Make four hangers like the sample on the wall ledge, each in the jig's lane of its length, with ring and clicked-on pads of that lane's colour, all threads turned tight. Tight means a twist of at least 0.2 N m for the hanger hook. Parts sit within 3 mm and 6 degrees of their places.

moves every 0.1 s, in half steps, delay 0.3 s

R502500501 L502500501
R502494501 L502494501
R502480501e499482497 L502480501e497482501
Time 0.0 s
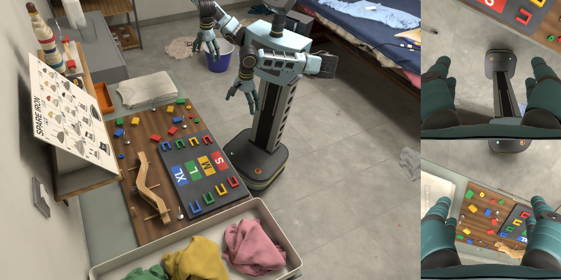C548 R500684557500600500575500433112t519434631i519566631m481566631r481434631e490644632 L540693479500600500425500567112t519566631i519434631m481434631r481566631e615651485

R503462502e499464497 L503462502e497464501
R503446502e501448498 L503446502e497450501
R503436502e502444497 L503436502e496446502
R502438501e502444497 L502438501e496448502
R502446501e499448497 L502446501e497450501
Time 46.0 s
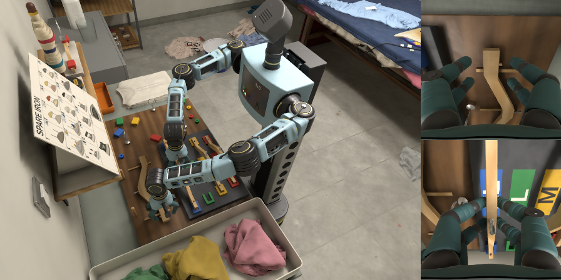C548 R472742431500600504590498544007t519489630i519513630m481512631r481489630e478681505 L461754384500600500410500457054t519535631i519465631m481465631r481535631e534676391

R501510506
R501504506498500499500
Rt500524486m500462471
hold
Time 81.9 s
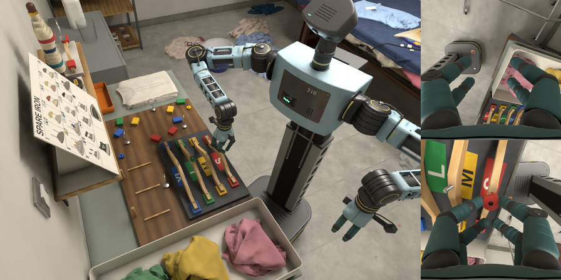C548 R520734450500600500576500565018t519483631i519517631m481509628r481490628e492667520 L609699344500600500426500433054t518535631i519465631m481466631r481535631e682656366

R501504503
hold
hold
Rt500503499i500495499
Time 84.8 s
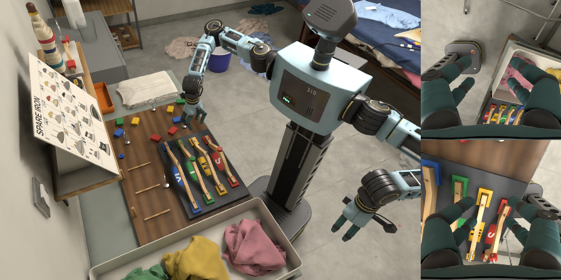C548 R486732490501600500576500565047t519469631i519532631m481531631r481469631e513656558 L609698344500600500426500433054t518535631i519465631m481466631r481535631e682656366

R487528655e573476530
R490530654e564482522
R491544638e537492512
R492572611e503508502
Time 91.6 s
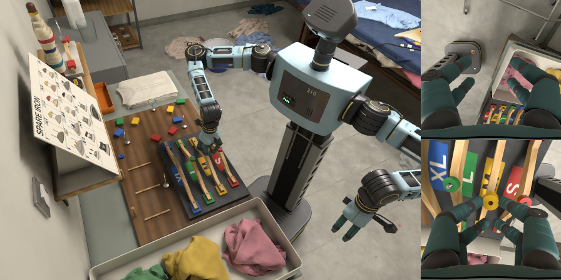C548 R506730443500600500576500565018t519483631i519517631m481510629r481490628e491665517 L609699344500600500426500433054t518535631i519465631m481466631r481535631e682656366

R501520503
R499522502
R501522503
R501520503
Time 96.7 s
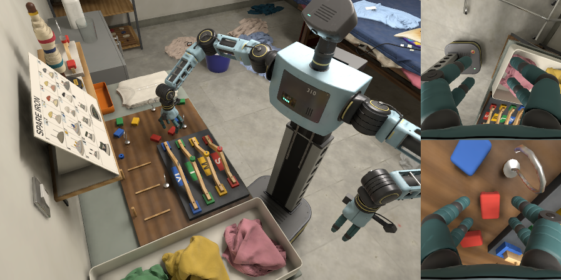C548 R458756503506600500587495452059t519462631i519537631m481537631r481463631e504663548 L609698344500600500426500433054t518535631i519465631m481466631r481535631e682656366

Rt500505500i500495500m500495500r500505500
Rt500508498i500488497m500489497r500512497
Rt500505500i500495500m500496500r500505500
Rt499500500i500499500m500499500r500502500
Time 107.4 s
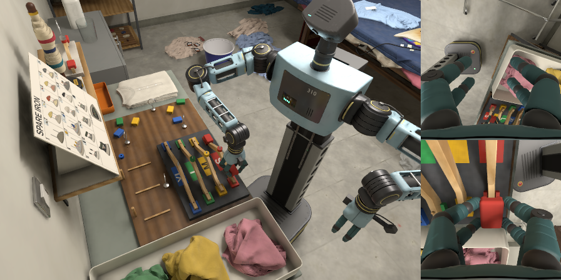C548 R530742425500600501590500543027t518480630i519523631m481522631r481479630e493672491 L609699344500600500426500433054t518535631i519465631m481466631r481535631e682656366

hold
hold
R501500503
hold
hold
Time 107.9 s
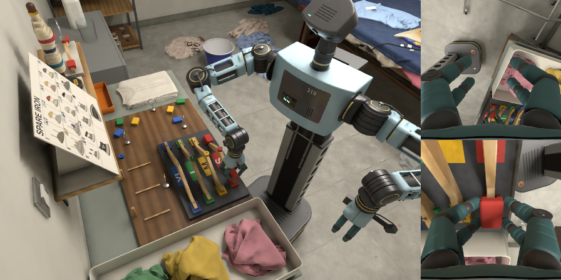C548 R531746425500600500590500543027t518480630i519523631m481522631r481479630e494675491 L609699344500600500426500433054t518535631i519465631m481466631r481535631e682656366

R500500504
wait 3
R498508503499498497500
R498516503499496497500
R498524503
R498522503
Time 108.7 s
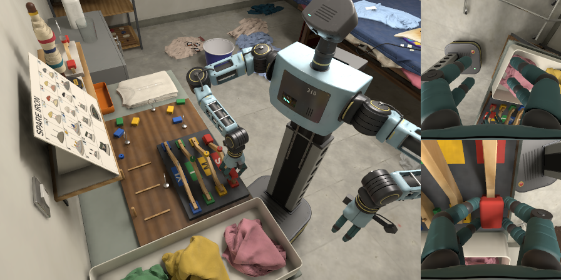C548 R531747426500600500590500543027t518480630i519523631m481522631r481479630e494675491 L609699344500600500426500433054t518535631i519465631m481466631r481535631e682656366

R501516503
R503508499
R504504498
R502504497
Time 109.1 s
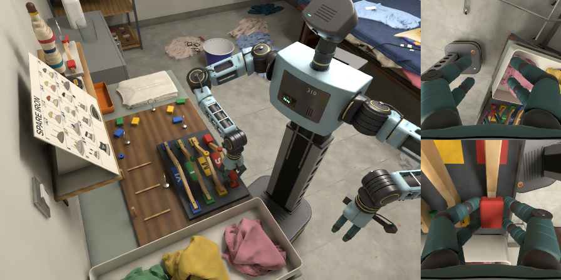C548 R530750426501600500590499544027t518480630i519523631m481522631r481479630e494677491 L609699344500600500426500433054t518535631i519465631m481466631r481535631e682656366

R500506500t500524490i500460477
R500510504
R498516506
R498522503
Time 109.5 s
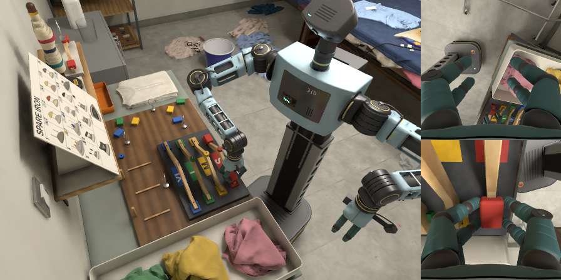C548 R531751425501600500590499544027t518480630i519523631m481522631r481479630e495677491 L609698344500600500426500433054t518535631i519465631m481466631r481535631e682656366

R500524504
R500530504
R498530503t500526488i500461479
R498528503
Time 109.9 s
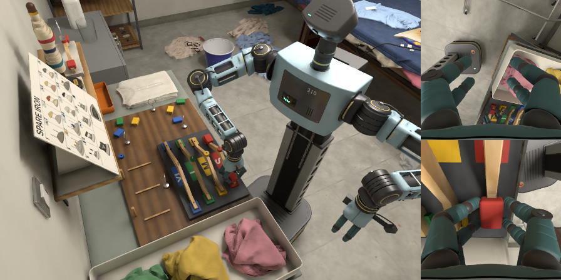C548 R530753425501600500590499545027t518479630i519523631m481522631r481479630e495678491 L610698344500600500426500433054t518535631i519465631m481466631r481535631e682656366

hold
hold
R498518503t500514495i500479492m500479492r500521492
R498510503t500500501i500499500m500499500r500499500
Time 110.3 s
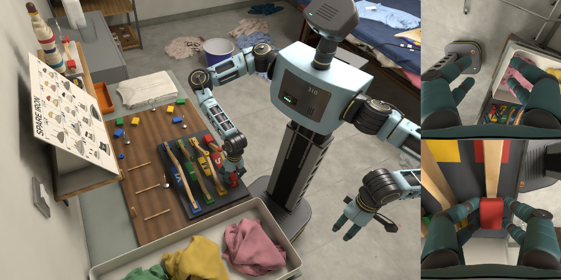C548 R531753425501600499589500545027t518479630i519522630m481522630r481479630e495678491 L610699345500600500426500433054t518535631i519465631m481466631r481535631e681656366

R498504503t500498500i500502500m500502500r500498500
R498496503t500496500i500504500m500504500r500496500
R500472504t500489500i500510500m500510500r500489500
R501442506t500484500i500515500m500515500r500485500
R495410516t500488500i500511500m500512500r500488500
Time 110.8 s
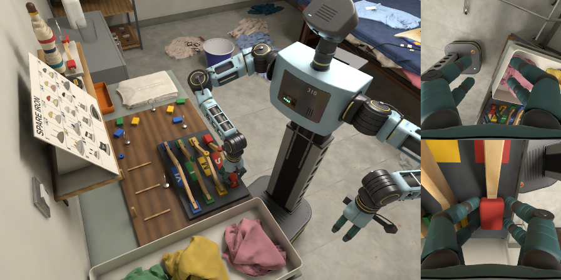C548 R530754425501600500589499545032t518477630i519525631m481525631r481477630e495678491 L609699344500600500426500433054t518535631i519465631m481466631r481535631e682656366

R485390528500502500500t500494500i500506500m500506500e479446537
R463394559500506500500e477444573
R443414590501512498500r500499501e483450610
R426450617501514498500t500500501e496462642
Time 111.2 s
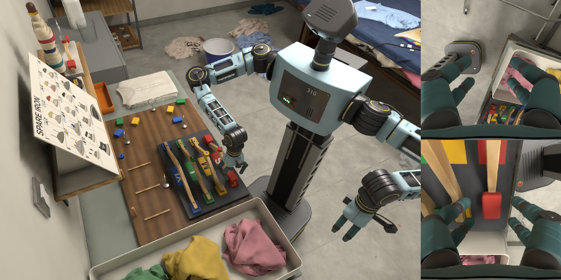C548 R530743427501600499590499544058t518463630i519537631m481537631r481464631e494675492 L610698344500600500426500433054t518535631i519465631m481466631r481535631e682656366

R418478630503516499500e511470658
R415498635502516501500e530474659
R415504635502516501500
R415506635502516501500
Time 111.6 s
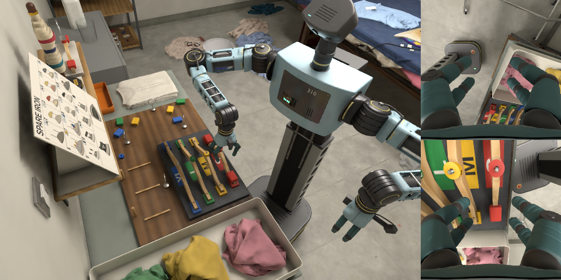C548 R519729442501600499592499538059t518463631i519538631m481538631r481462631e490666510 L609698344500600500426500433054t518535631i519465631m481466631r481535631e682656366

R415506635502516501500
R413508637502516501500
R413508637502518501500
R413506637502518501500
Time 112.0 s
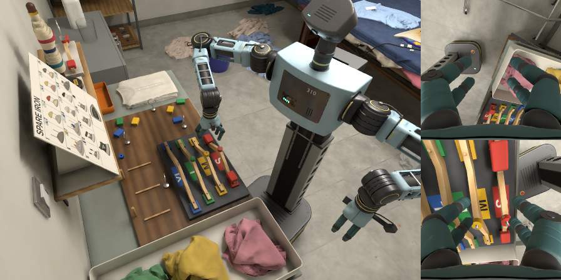C548 R504730464501600499596499529059t518463631i519538631m481538631r481462631e497662537 L609698344500600500426500433054t518535631i519465631m481466631r481535631e682656366

R413506637503518502500
R413506637503516502500
R413506637503516502500e552490538
R415506635502516501500e542492527
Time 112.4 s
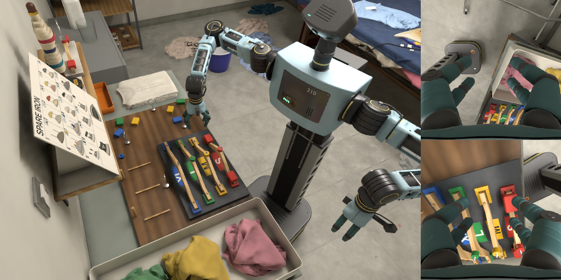C548 R489731488501600499598499519059t518463631i519538631m481537631r481462631e511657557 L609698344500600500426500433054t518535631i519465631m481466631r481535631e682656366

R415506635502516501500e530498519
R413506637502518501500e520500513
R415510635502518501500
R418528630501516503500
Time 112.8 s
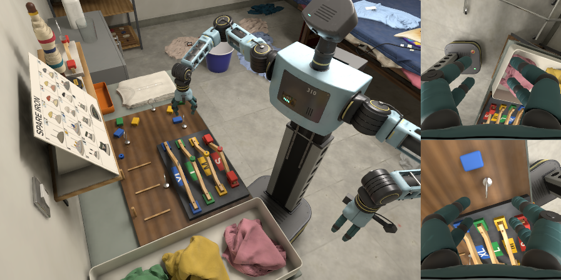C548 R473732510501600499600499510059t518463631i519538631m481537631r481462631e521655564 L609698344500600500426500433054t518535631i519465631m481466631r481535631e682656366

R424552620502514504500
R443584594503510502500
R462604564503508502500
R481600533
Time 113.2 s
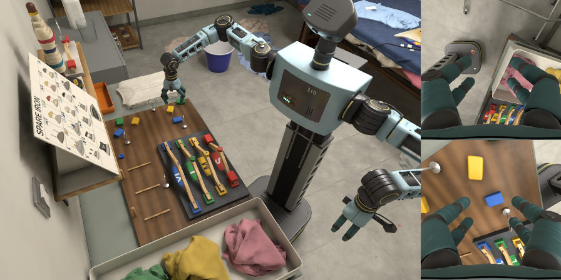C548 R456737535501600499600499499059t518463631i519538631m481537631r481462631e522655564 L609698344500600500426500433054t518535631i519465631m481466631r481535631e682656366

R493580515
R500546507
R502520504
hold
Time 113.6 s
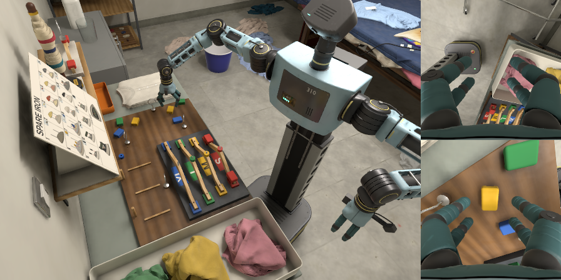C548 R451754543501600500600499495059t518463631i519538631m481537631r481462631e514658559 L609698344500600500426500433054t518535631i519465631m481466631r481535631e682656366

hold
hold
hold
hold
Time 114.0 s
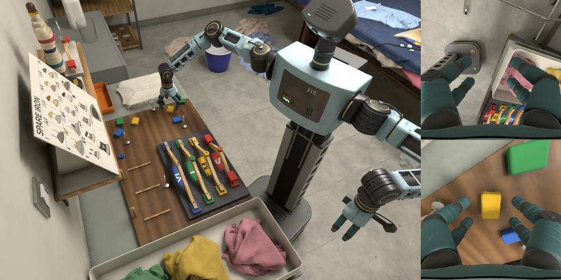C548 R451756544500600500600500495059t518463631i519538631m481537631r481462631e513659558 L609698344500600500426500433054t518535631i519465631m481466631r481535631e682656366

R503498499
R504498498
hold
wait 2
R502524501500504500500t500506500i500494501m500494501r500506500
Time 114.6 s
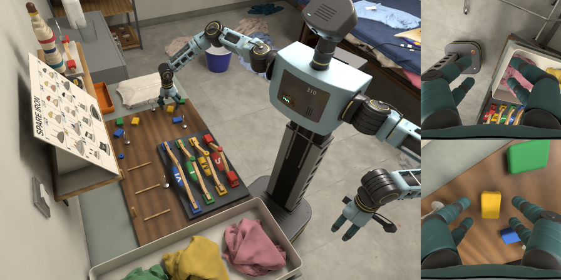C548 R451756543500600500600500495059t518463631i519538631m481537631r481462631e513658558 L609698344500600500426500433054t518535631i519465631m481466631r481535631e682656366

R502544501500508500500t500512500i500488501m500488501r500512500
R499542502499508502500i500488500m500488500
Rt500512500i500488500m500488500r500512500
Rt500504499i500494499m500494499r500507499
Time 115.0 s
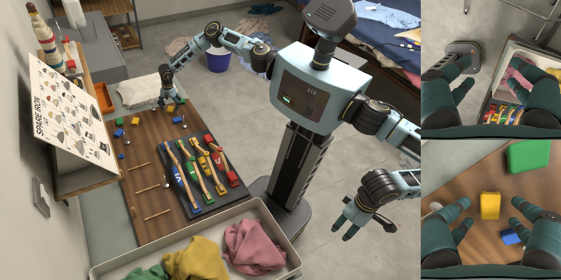C548 R451760543501600500600499493050t518468631i519533631m481533631r481466632e511659556 L609698344500600500426500433054t518535631i519465631m481466631r481535631e682656366

Rt500513496i500481494m500481494r500520494
Rt500504499i500494499m500495499r500506499
Rt500514496i500480493m500480493r500520493
Rt500523491i500466484m500467484r500533484
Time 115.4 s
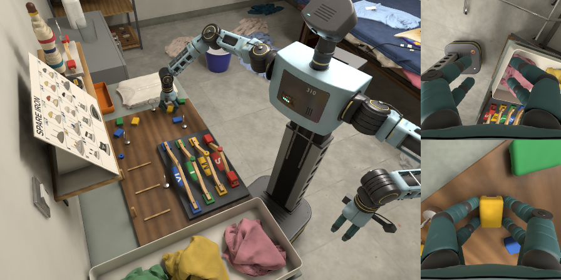C548 R451763544500600500600500491030t518477631i519524631m481523631r481477631e510660555 L609698344500600500426500433054t518535631i519465631m481466631r481535631e682656366

R503496499t500527487i500460478m500460478r500539478
R503476499
R504450498t500526488
R509416489500498500500r500537479
R518392476501494498500e547480542
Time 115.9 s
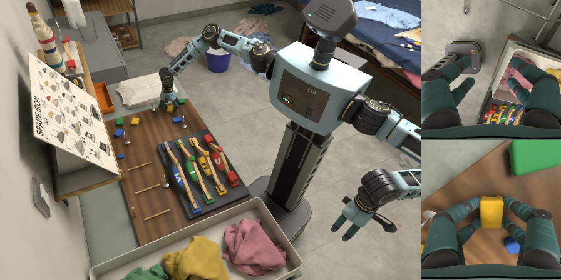C548 R451762543500600500600500491027t518479630i519523631m481522631r481479630e511660556 L609698344500600500426500433054t518535631i519465631m481466631r481535631e682656366

R533390445500488500500e549484538
R547404414500480500500e541490528
R562432388500474500500e524494515
R570458371499470497500
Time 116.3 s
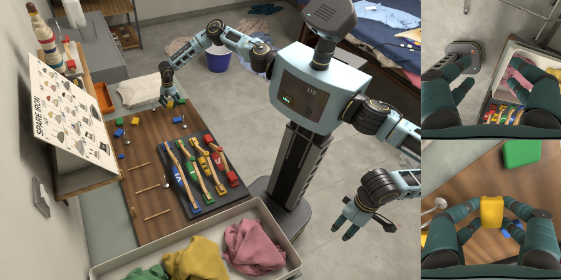C548 R452750542500600500600500492027t518480630i519523631m481522631r481479630e516657560 L609698345500600500426500433054t518535631i519465631m481466631r481535631e682656366

R575474363499468497500
R576482361499468497500
R578484362499468497500
R578486362499468497500
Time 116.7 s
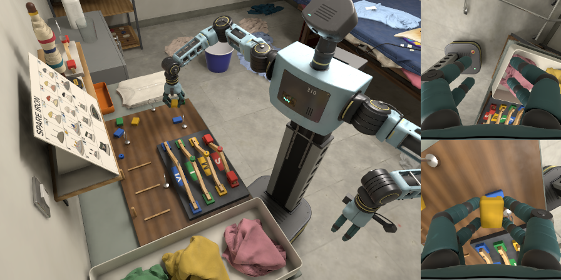C548 R461737525499600501600501506027t518480630i519523631m481522631r481479630e521655564 L609698344500600500426500433054t518535631i519465631m481466631r481535631e681656366

R580488362498468499500
R577496364498468499500
R565526385497474498500
R551558412498480496500
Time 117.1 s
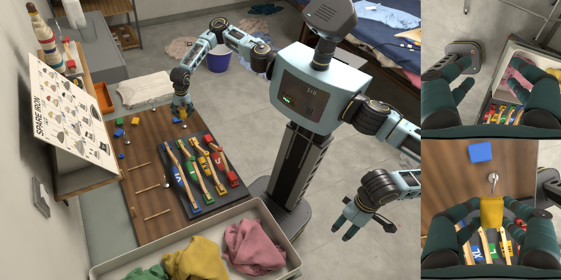C548 R474734501500600501597500525027t518480630i519523631m481522631r481479630e516656560 L609698344500600500426500433054t518535631i519465631m481466631r481535631e681656366

R532574449498488499500
R517566477
R508542495
hold
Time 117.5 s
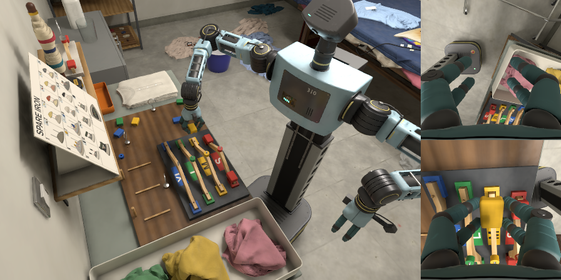C548 R486737480500600501592499540027t518480630i519523631m481522631r481479630e505660550 L609699344500600500426500433054t518535631i519465631m481466631r481535631e682656366

hold
Rt500525489i500460477
R502500501
R502502501
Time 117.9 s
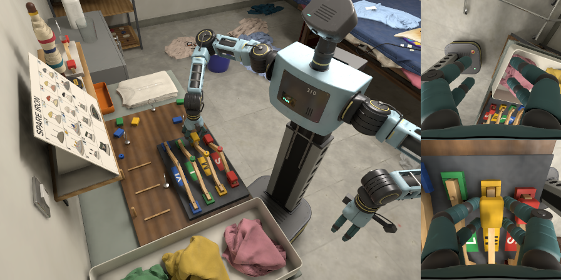C548 R488746477500600501590500543027t518480630i519523631m481522631r481479630e503663546 L609698344500600500426500433054t518535631i519465631m481466631r481535631e682656366

R500508500501498498500
R499516497502496497500
R499522497
R501522498e489502484
R501516503501500498500
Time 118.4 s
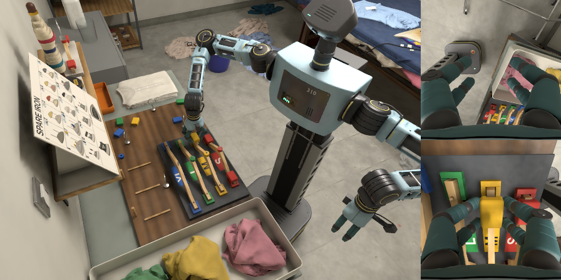C548 R488747477500600501590499543027t518480630i519523631m481522631r481479630e502663546 L609698344500600500426500433054t518535631i519465631m481466631r481535631e682656366

R498508506
R499504509
R499502509
R501504503
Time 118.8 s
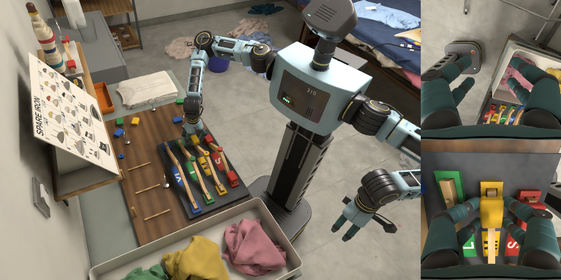C548 R488751476502600502590497544027t518480630i519523631m481522631r481479630e501663543 L609699344500600500426500433054t518535631i519465631m481466631r481535631e682656366

R503510499
R502516497
R501520498
R502522501
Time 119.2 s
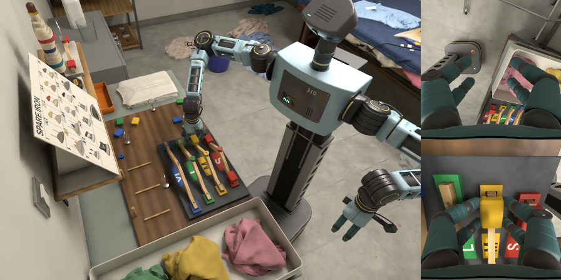C548 R487751477502600502590497544027t518480630i519523631m481522631r481479630e501663543 L609698344500600500426500433054t518535631i519465631m481466631r481535631e682656366

R502528501
R502530501
hold
hold
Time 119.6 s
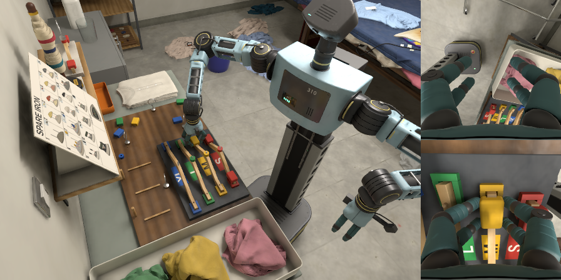C548 R488753477502600502590498544027t518480630i519523631m481522631r481479630e500664542 L610698345500600500426500433054t518535631i519465631m481466631r481535631e681656366

Rt500525488i500461478r500537479
hold
R502524501t500520492i500469486m500469486r500529486
R502516501t500507499i500489497m500489497r500511497
R500508500t500499500i500501500m500501500r500499500
R500502500t500497500i500503500m500503500r500497500
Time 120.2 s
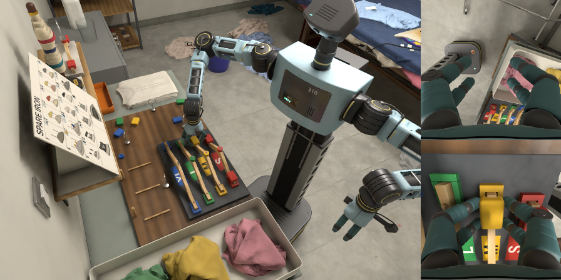C548 R488753477502600502590498544027t518480629i519523630m481522630r481479630e500664542 L610699345500600500426500433054t518535631i519465631m481466631r481535631e681656366

R502494501t500495500i500504500m500504500r500495500
R502472501t500493501i500505500m500506500r500493501
R501448506t500494501i500505500
R499424521501492503500i500503500m500503500
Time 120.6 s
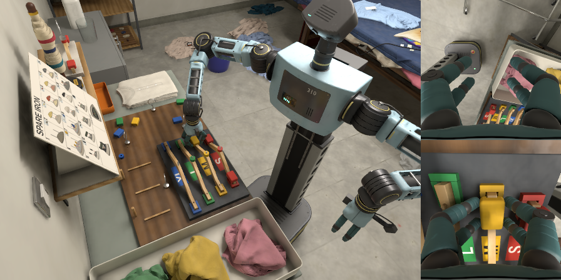C548 R487754476503600502590497544034t518476630i519526631m481526631r481476630e500664542 L609699344500600500426500433054t518535631i519465631m481466631r481535631e681656366

R491412544502482501500i500501500
R480428580502466501500
R472456612503452502500
R465484634503442502500r500499500
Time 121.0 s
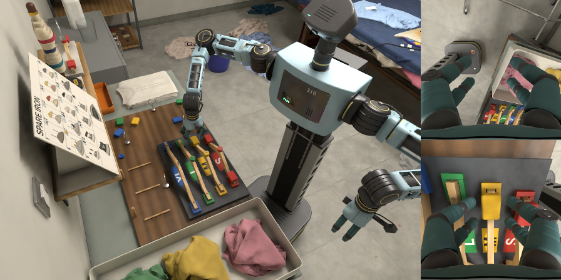C548 R487744478502600502589498546043t518471631i519530631m481530631r481471631e502662546 L609698344500600500426500433054t518535631i519465631m481466631r481535631e682656366

R464500643503440502500
R463506645503438502500e578480556
R464508643505438503500
R464510643505438503500
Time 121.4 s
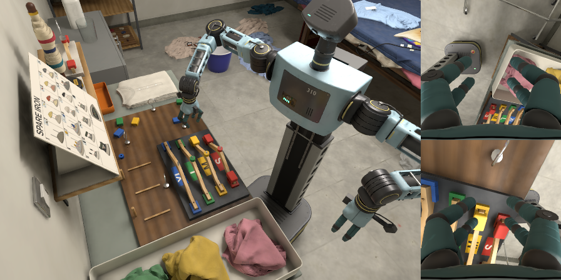C548 R482737497500600503572498569043t518471631i519530631m481530631r481471631e513657558 L609698344500600500426500433054t518535631i519465631m481466631r481535631e682656366

R466510644505438503500
R466508644505438503500
R466510644505438503500e541494517
R464514643505438503500
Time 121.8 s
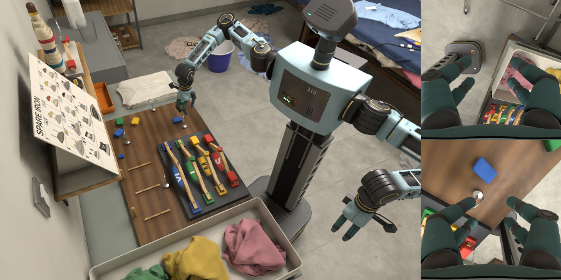C548 R475738522497600504542497591043t518471631i519530631m481530631r481470631e526653567 L609698344500600500426500433054t518535631i519465631m481466631r481535631e682656366

R466524637505440503500
R474550612503452502500
R480574580503466502500
R489578543503480502500e471520489
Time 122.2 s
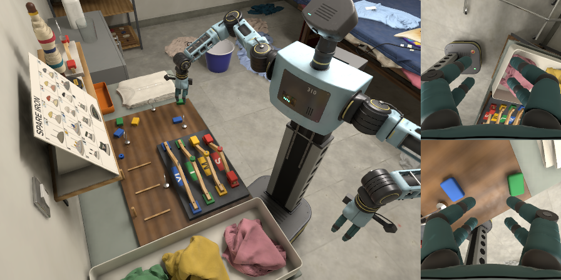C548 R467741550493600505502495600043t518471631i519530631m481530631r481470631e535651571 L609698344500600500426500433054t518535631i519465631m481466631r481535631e682656366

R495566518
R501538503
R503516499
hold
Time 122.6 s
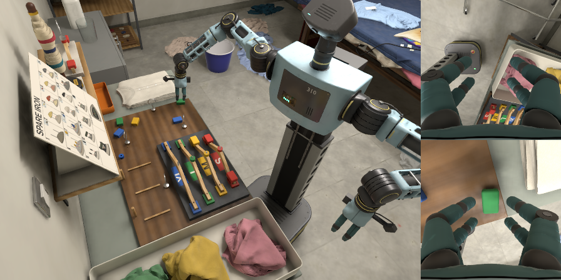C548 R464752561492600505486494599043t518471631i519530631m481530631r481470631e531653569 L609698345500600500426500433054t518535631i519465631m481466631r481535631e682656366

hold
hold
R502508501
R501518503t500508499i500487498m500487498r500513498
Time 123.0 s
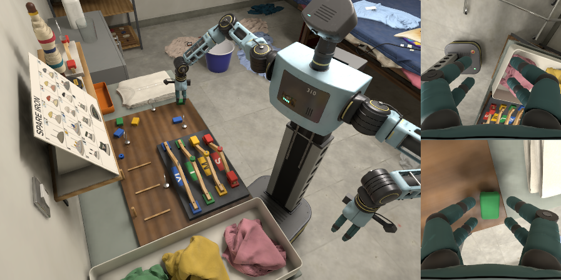C548 R464756561492599505486493599043t518471631i519530631m481530631r481470631e529655568 L609698344500600500426500433054t518535631i519465631m481466631r481535631e681656366

R501526503t500502500i500498500m500498500r500502500
R502528501499500502500t500513497i500481495m500481495r500520495
R503524499t500497501i500504501m500504501r500496501
R503518499
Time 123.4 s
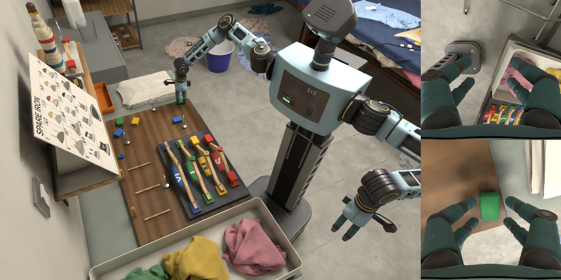C548 R464758561492600505486493599036t518474630i519526630m481526630r481474630e528655568 L609698344500600500426500433054t518535631i519465631m481466631r481535631e681656366

R502514501t500493502i500509502m500507502r500492502
Rm500505501
Ri500502500m500502500r500498500
Rm500500501
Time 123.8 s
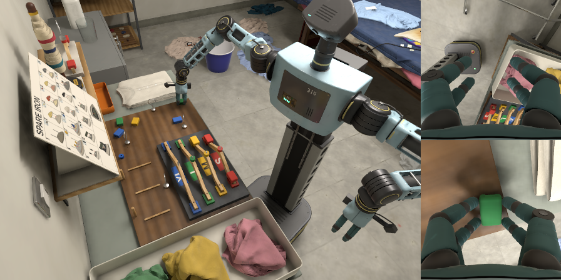C548 R464762561491599505486494599035t518474631i519525630m481526631r481474631e526656567 L610699344500600500426500433054t518535631i519465631m481466631r481535631e681656366

R503500499500500500500m500499500
Rt500506500i500495500m500495500r500505500
Rm500494499
Rm500494500
Rt500505500i500496500m500495500r500505500
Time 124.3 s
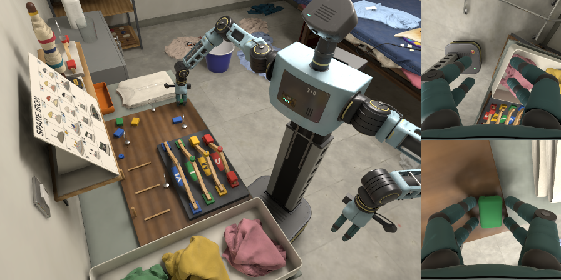C548 R464762561491599505486494599040t518472631i519528631m481528631r481472631e525656567 L609698344500600500426500433054t518535631i519465631m481466631r481535631e681656366

Rt500502500i500499500m500499500r500502500
Rt500512496i500484495m500484495r500517495
Rt500521491i500469486m500469486r500531486
Rt500528486i500460478m500460478r500539478
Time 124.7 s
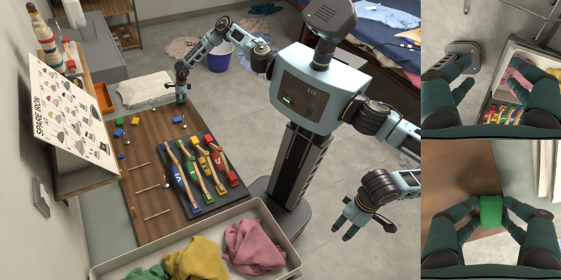C548 R464762561491600505486494599031t518477632i519525631m481524631r481476631e525656567 L609698344500600500426500433054t518535631i519465631m481466631r481535631e681656366

Rt500526487r500537479
Rm500461478
Rt500525488r500536480
hold
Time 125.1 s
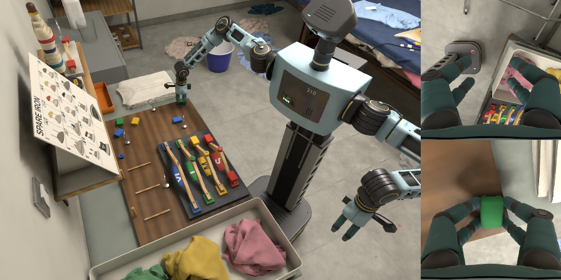C548 R464763561491600505486494599027t518480630i519523631m481523631r481479630e525656567 L609698345500600500426500433054t518535631i519465631m481466631r481535631e681656366

R500494500
R500476500
R501452498
R505418489500506500500e542482520
R505394473500512500500e553478521
R506390438500526500500e538480515
